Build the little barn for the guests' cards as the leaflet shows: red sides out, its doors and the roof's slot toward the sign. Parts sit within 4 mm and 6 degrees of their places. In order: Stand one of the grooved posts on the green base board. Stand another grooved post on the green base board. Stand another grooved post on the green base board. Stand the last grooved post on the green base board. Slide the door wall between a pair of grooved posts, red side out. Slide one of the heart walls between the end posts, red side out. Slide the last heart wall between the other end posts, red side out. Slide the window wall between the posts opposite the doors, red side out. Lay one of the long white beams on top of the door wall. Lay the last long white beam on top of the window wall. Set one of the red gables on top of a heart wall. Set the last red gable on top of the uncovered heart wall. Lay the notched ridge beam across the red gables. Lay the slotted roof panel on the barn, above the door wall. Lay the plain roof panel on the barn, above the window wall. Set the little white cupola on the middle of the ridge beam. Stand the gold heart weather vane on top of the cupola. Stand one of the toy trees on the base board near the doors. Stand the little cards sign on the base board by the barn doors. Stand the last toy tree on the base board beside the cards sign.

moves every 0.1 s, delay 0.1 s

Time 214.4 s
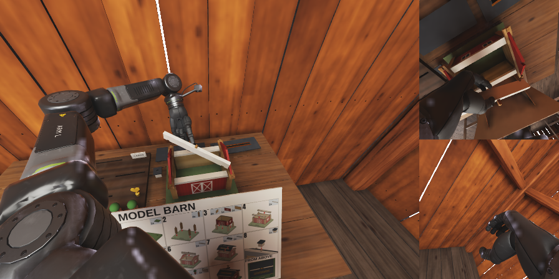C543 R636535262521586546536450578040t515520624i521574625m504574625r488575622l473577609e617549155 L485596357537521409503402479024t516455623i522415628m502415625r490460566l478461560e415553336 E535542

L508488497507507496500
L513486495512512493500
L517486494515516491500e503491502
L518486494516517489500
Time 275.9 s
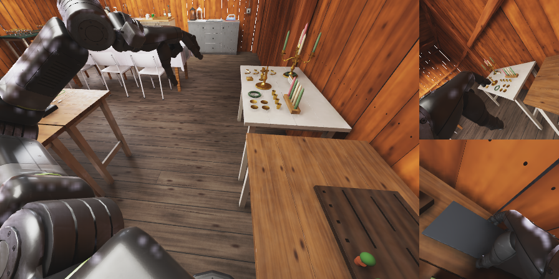C543 R680653213501600507599500489089t513497625i525601626m505601625r490540566l479539559e619558160 L484536367535587536439550439089t515506624i523403627m507401626r490460566l479461560e392551315 E535542

R500471501
R499461500500500501500
R498452499
R497445499500500502500e487484482
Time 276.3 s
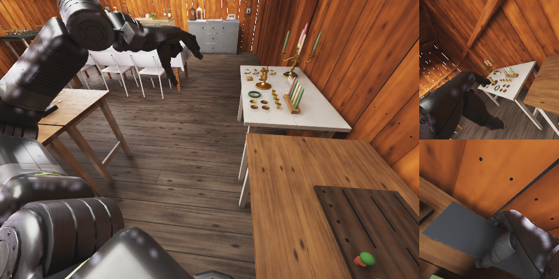C543 R680638212500600507599501488089t513497625i525601626m505601625r490540566l479539559e616551155 L484536368535587536439550439089t515506624i523403627m507401626r490460566l479461560e392551315 E535542

R495442499500500503500
R490445496501500507500
R484450492501500510500
R474460488502499516500
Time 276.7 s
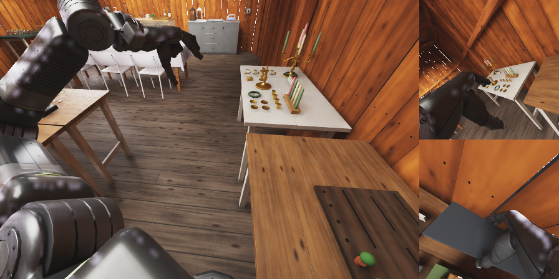C543 R677619211494600508599507488089t513497625i525601626m505602625r490540566l479539559e612547149 L484536368535587536439550439089t515506624i523403627m507401626r490460566l479461560e392551315 E535542

R464468484502499522500
R458474481503499526500
R455477480503500528500e483492486
R457482480503500527500e485495488
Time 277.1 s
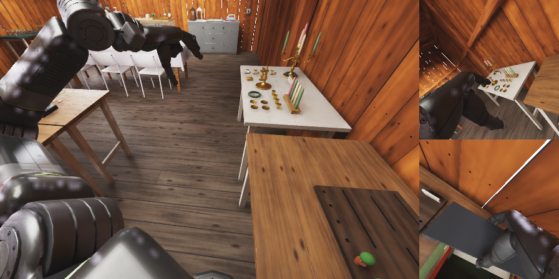C543 R661606204466593511593535490089t513497625i525601626m505602625r490540566l479539559e605541143 L484536368535587536439550439089t515506624i523403627m507401626r490460566l479461560e392551315 E535542

R462488483502499524500e489498491
R473500488501499517500
R484510493501500511500
R493514497500501506500
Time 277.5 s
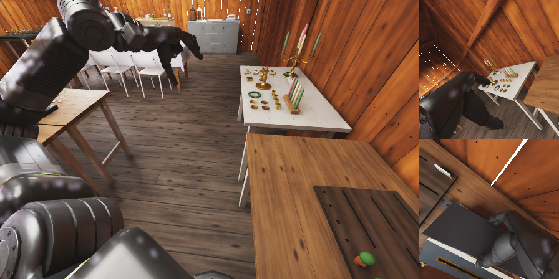C543 R646604198440579513579561492089t513497625i525601626m505602625r490540566l479539559e600540139 L485536368535587536439550439089t515506624i523403627m507401626r490460566l479461560e392552315 E535542

R498512499
hold
R500502501
hold
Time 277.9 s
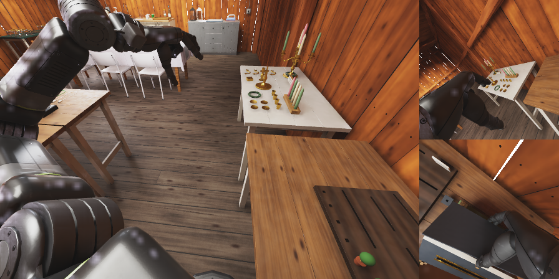C543 R645607197438578514577563492089t513497625i525601626m505602625r490540566l479539559e600540139 L485536368535587536439550439089t515506624i523403627m507401626r490460566l479461560e392552315 E535542

hold
E495500
E478500
E452501
E421501
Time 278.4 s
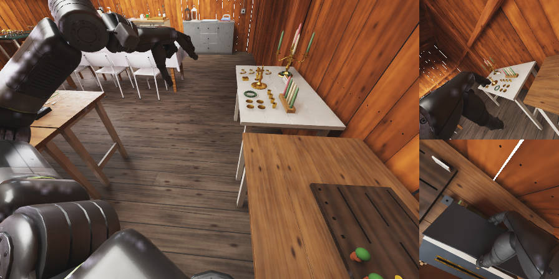C543 R647607204438578511578563495089t513497625i525601626m505602625r490540566l479539559e604540144 L478536367533587537442550436089t515506624i523403627m507401626r490460566l479461560e388552310 E532542

E392501
E368500
E350500
E338500
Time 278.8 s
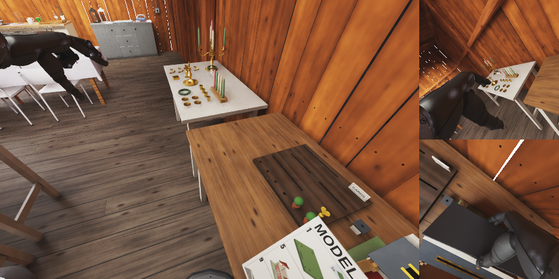C543 R643607273440578482572563531089t513497625i525601626m505602625r490540566l479539559e632540199 L420536342513587548477550417089t515506624i523403627m507401626r490460566l479461560e365551251 E506542

E335501
E339501
E349501
E366500
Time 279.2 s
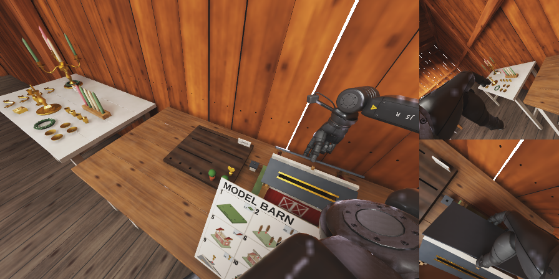C543 R582607355466578447535563570089t513497625i525601626m505602625r490540566l479539559e621540292 L367536262479587545536550421089t515506624i523403627m507401626r490460566l479461560e384551157 E465542

E390500
E420500
E452500
hold
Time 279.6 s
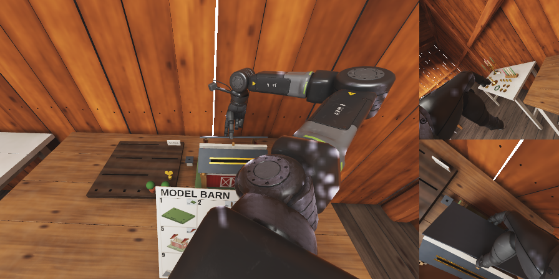C543 R515607378495578437498563578089t513497625i525601626m505602625r490540566l479539559e579540340 L368536196460587530569550447089t515506624i523403627m507401626r490460566l479461560e432551111 E438542

hold
hold
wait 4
R499500500500501500500
R499501499500503500500
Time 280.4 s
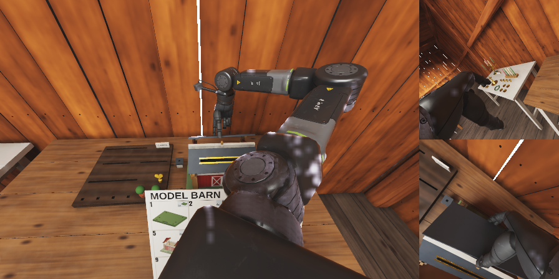C543 R511607378496578437496563578089t513497625i525601626m505602625r490540566l479539559e575540343 L369536192459587529570550449089t515506624i523403627m507401626r490460566l479461560e435551109 E436542

R499502499501504499500
R499503499501504499500
R499503499
R499503499
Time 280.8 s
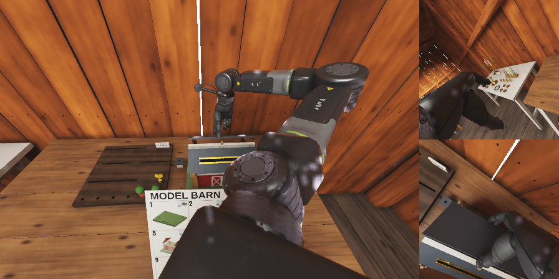C543 R511608378494578438500562578089t513497625i525601626m505602625r490540566l479539559e576539342 L369536192459587529570550449089t515506624i523403627m507401626r490460566l479461560e436551109 E436542

R499503500
R499504500
R499504500
R499505500
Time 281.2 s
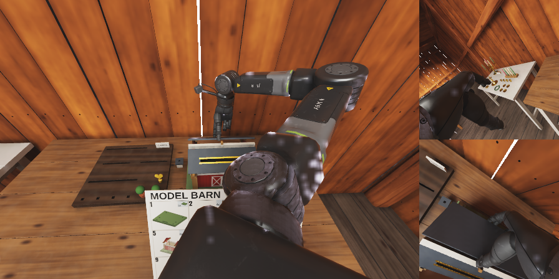C543 R511610378494578438500562578089t513497625i525601626m505602625r490540566l479539559e576539343 L369536192459587529570550449089t515506624i523403627m507401626r490460566l479461560e436551109 E436542

R499505500
R498505500
R498503500
R499501500
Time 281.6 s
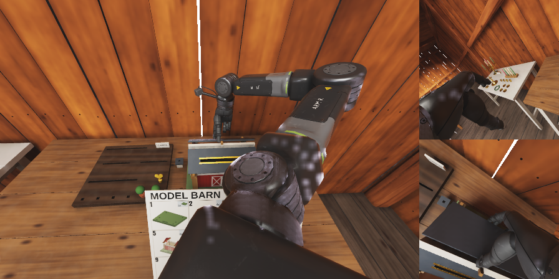C543 R510612378494578438500562578089t513497625i525601626m505602625r490540566l479539559e575539343 L369536192459587529570550449089t515506624i523403627m507401626r490460566l479461560e436551109 E436542

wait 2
Rt500517502i500492502m500491501
Rt500507501i500497501m500497500
Rt500499500i500501500m500501500
Rt500499500i500501500m500501500
Rt500499500i500502499m500502500
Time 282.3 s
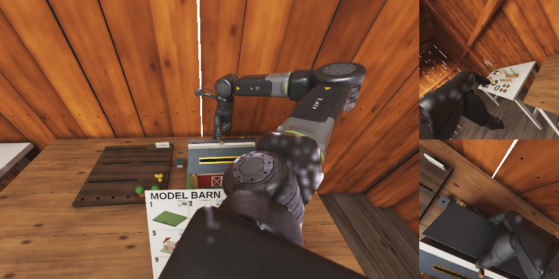C543 R511612378494578438500562578092t513495625i525603625m505603625r490540566l479539559e575539343 L369536192459587529570550449089t515506624i523403627m507401626r490460566l479461560e436551109 E436542

R499499501t500498500m500502500
R499497502t500496499i500503499m500503500
R499493504
R499489508
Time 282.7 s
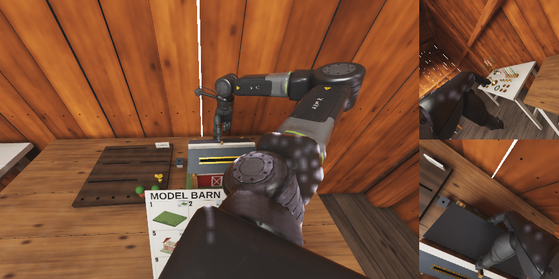C543 R511612378494578438500562578096t513493624i525602625m505605625r490540566l479539559e575539343 L369536192459587529570550449089t515506624i523403627m507401626r490460566l479461560e436551109 E436542

R499486511t501497499
R499488510i499501500m501500500
R500491507t502497500
R499495503
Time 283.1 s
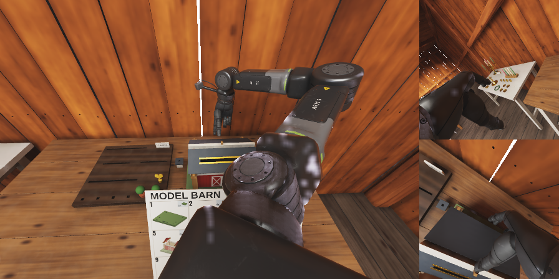C543 R511607382494578438500562578096t514489623i525605624m505606625r490540566l479539559e574540344 L369536192459587529570550449089t515506624i523403627m507401626r490460566l479461560e436551109 E436542

R499497501
Rt501499500
hold
Ri499500500
R499497501500501500500t500505501i499492501m501495500
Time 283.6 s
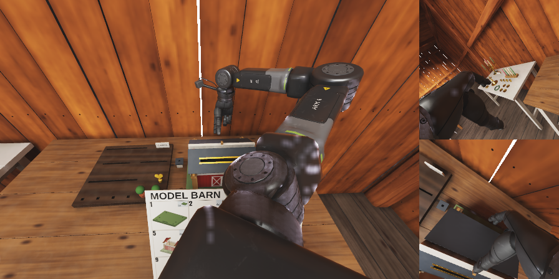C543 R511606383494578438500562578096t515488623i524606624m506606625r490540566l479539559e574540344 L369536192459587529570550449089t515506624i523403627m507401626r490460566l479461560e436551109 E436542

R498492501500503500500t500511501i500486501m501489500
R495488504502507499500t500513501i500486501m500488500
R491487507503514499500t500513500i500489500m500488500
R488490510504521499500t500513500i500489500m500488500
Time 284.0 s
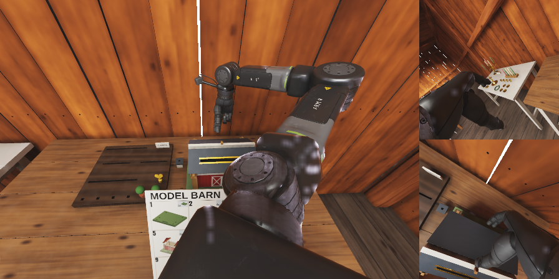C543 R509603384488580441508560579076t515501624i524590626m506594625r490540566l479539559e574539344 L369536192459587529570550449089t515506624i523403627m507401626r490460566l479461560e435551109 E436542

R486493513505526498500t500512500i500490500m500488500
R484496513506529497500t500507500i500496500m500495500e493506507
R483498512506530496500t500505500i500497500m500495500
R483498510506530496500m500499500
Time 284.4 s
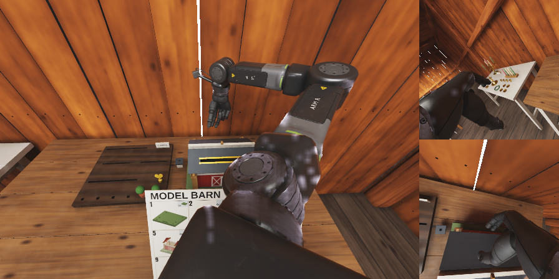C543 R504601389473584452536555576056t515511624i524582626m506584625r490540566l479539559e572540346 L369536192459587529570550449089t515506624i523403627m507401626r490460566l479461560e436551109 E436542

R484498508505531495500t500509499i500495499m500495499r500500498l500501498
R483498506505531495500t500501500i500499500m500499500r500500499l500501500
R482497505504530495500m500499500r500500501l500500501
R482498504504530494500r500500501
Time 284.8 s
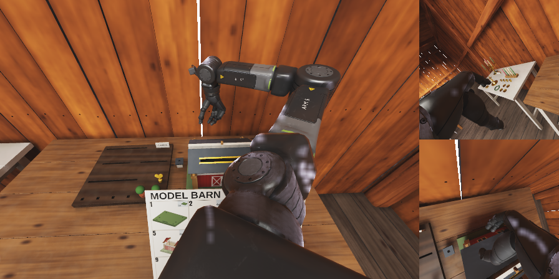C543 R497601393462589473567546557048t515516624i524579625m506580625r490540565l478539559e567543350 L369536192459587529570550449089t515506624i523403627m507401626r490460566l479461560e436551109 E436542

R483498503503530494500t500498500i500501500
R483498502502530494500
R482498501502530493500
R484498499501526494500
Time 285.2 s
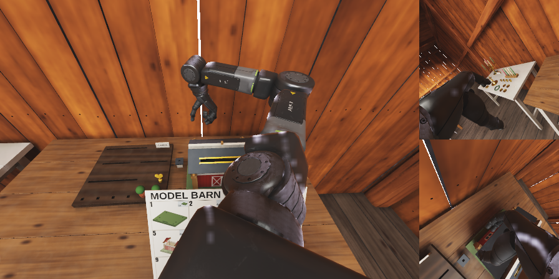C543 R491600395463592492589538526052t515514624i524580626m506581625r490540566l478539560e557549356 L369536192459587529570550449089t515506624i523403627m507401626r490460566l479461560e436551109 E436542

R488498499500519496500
R492498499500513497500
R494499498500511497500
R494500498500510498500e490497503 Le500501500
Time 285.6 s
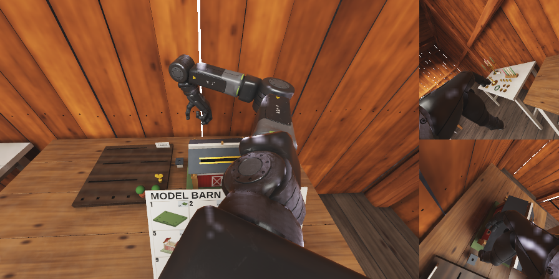C543 R487600395467595501595532503052t515514624i524580625m506581625r490540566l478539560e548555360 L369536192459587529570550449089t515506624i523403627m507401626r490460566l479461560e436551109 E436542

R494500499500510498500e491492504
R492498499500512498500e488487504 Le501500500
R491498497499515497500e485487504 Le500501500
R490498497499517496500e483488504 Le499502500
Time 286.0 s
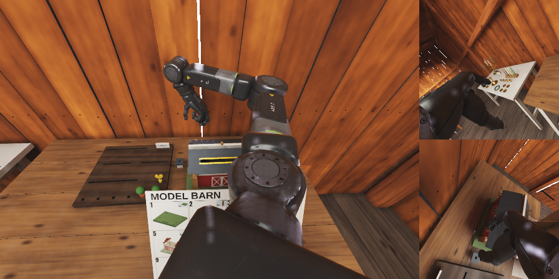C543 R484600394472596506595529485052t515514624i524580625m506581625r490540566l478539560e542553362 L369537192459586529570550449089t515506624i523403627m507401626r490460566l479461560e436552109 E436542

R489498496499519495500e481488504 Le499502500
R487498494498523495500e477487504 Le499502500
R485498492497527495500e476487503
R484498491496530495500e474489503
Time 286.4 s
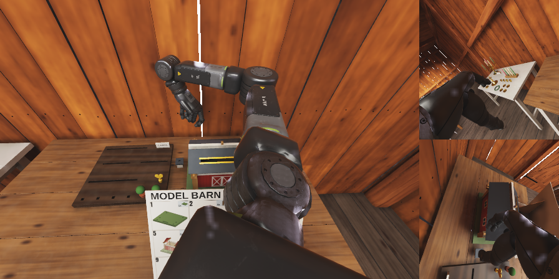C543 R481599392479597511589523461052t515514624i524580625m506581625r490540566l478539560e536548363 L369536192459586529570550449089t515506624i523403627m507401626r490460566l479461560e436552109 E436542

R484498490496530495500
R484499488495530495500
R484500486494530496500
R484502486494530496500
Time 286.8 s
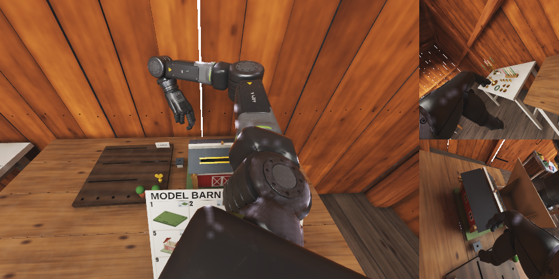C543 R474599387493599510563513423052t515514624i524580625m506581625r490540566l478539560e525546364 L369536192459587529570550449089t515506624i523403627m507401626r490460566l479461560e436552109 E436542

R485506485494530497500
R486513483494530498500
R487521483494528499500
R489529485495523499500
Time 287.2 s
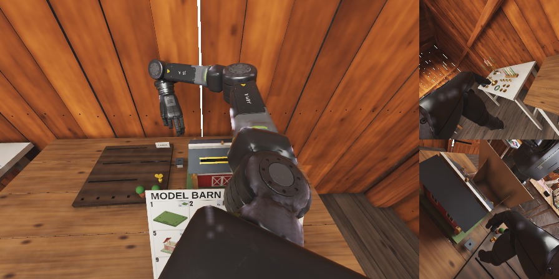C543 R469604381499600504527504404052t515514624i524580625m506581625r490540566l478539560e523548365 L369536192459587529570550449089t515506624i523403627m507401626r490460566l479461560e436552109 E436542

R492534489496518499500
R496536493498510500500e499508501
R498535497499505501500
R500534499
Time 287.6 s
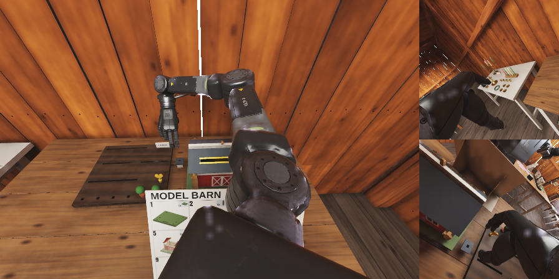C543 R466618377500600500510500401052t515514624i524580625m506581625r490540566l478539560e523552365 L369536192459587529570550449089t515506624i523403627m507401626r490460566l479461560e436552109 E436542

R500534500
R500534500
R500533500
R500532500
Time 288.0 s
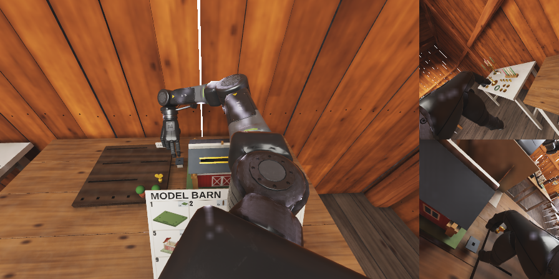C543 R466632377500600500510500400052t515514624i524580625m506581625r490540566l478539560e520556365 L369536192459587529570550449089t515506624i523403627m507401626r490460566l479461560e436552109 E436542

R500528500
R500521500
R500513499
R500506499
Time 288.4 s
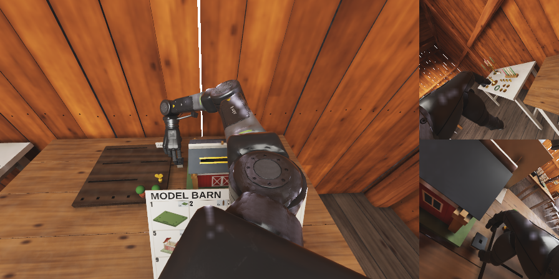C543 R466640377500600500510500400052t515514624i524580625m506581625r490540566l478539560e517560364 L369536192459587529570550449089t515506624i523403627m507401626r490460566l479461560e436552109 E436542

hold
R500499500
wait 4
R501499500
hold
hold
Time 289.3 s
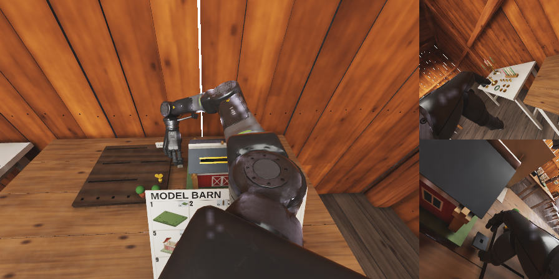C543 R466641377500600500510500400052t515514624i524580625m506581625r490540566l478539560e517560364 L369536192459587529570550449089t515506624i523403627m507401626r490460566l479461560e436552109 E436542

hold
R500502499
R500505499
R500510500
R500514500
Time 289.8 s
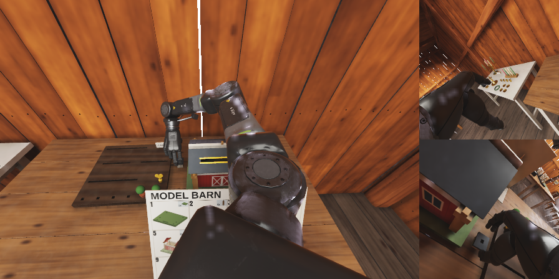C543 R467643377500600500510500400052t515514624i524580625m506581625r490540566l478539560e516561364 L369536192459587529570550449089t515506624i523403627m507401626r490460566l479461560e436552109 E436542

R500514500
R499511500
R499505500
hold
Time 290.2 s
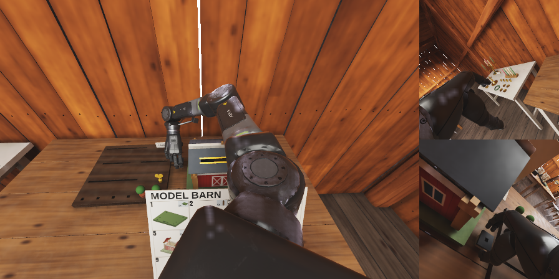C543 R467648377500600500510500400052t515514624i524580625m506581625r490540566l478539560e514564364 L369536192459587529570550449089t515506624i523403627m507401626r490460566l479461560e436552109 E436542

hold
hold
Rt501507500i497494500m498494500
Rt500510501i499496501m497496501
Rt500512500i500491499m497492498
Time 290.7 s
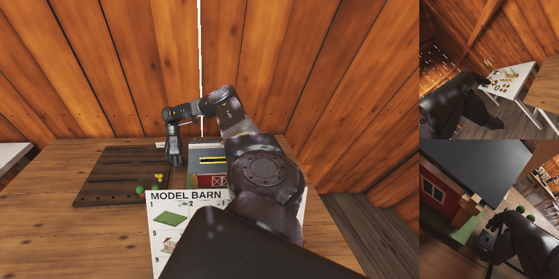C543 R467648377500600500510500400043t516518624i522577626m505577625r490540566l478539560e514564364 L369536192459587529570550449089t515506624i523403627m507401626r490460566l479461560e436552109 E436542

Rt501512500i501491499m499492498
Rt502513499i500491499m500492498
Rt502516497i499492498m500493498
Rt500517497i499492498m500492497
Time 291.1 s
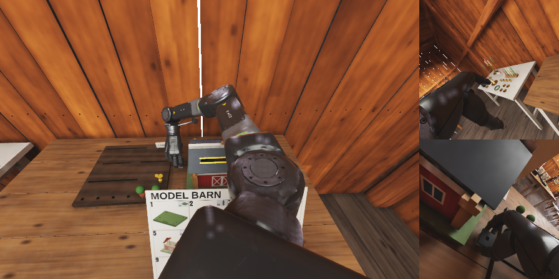C543 R467648377500600500510500400034t516524625i523572626m503572624r490540566l478539560e514563364 L369536192459587529570550449089t515506624i523403627m507401626r490460566l479461560e436552109 E436542

Rt499517497
Rt498517497
Rm501493498
R500500500
